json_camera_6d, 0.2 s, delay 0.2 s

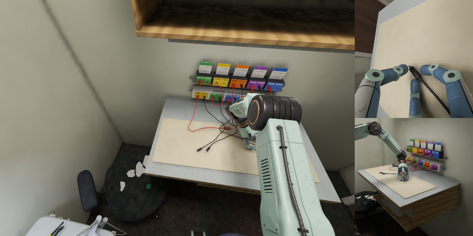R 446 151 798, 61 77 19, -51 19 84, 25, tips 0 -20 147, 17 12 146, -17 12 146. Base. Head 8 50. Camera 1554, 0 -64 -77
{"arm": {"position": [0.446, 0.151, 0.798], "rotation": [-0.610, 0.609, -0.508, -0.506, 0.193, 0.840], "gripper": 0.025, "thumb": [0.000, -0.020, 0.147], "index": [0.017, 0.012, 0.146], "middle": [-0.017, 0.012, 0.146]}, "base": [0.000, 0.000, 0.000], "head": [0.141, 0.871]}

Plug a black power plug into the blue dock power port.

{"arm": {"position": [0.448, 0.155, 0.802], "rotation": [-0.610, 0.608, -0.509, -0.506, 0.196, 0.840], "gripper": 0.029, "thumb": [0.000, -0.020, 0.147], "index": [0.019, 0.015, 0.148], "middle": [-0.018, 0.014, 0.148]}, "base": [0.000, 0.000, 0.000], "head": [0.141, 0.872]}
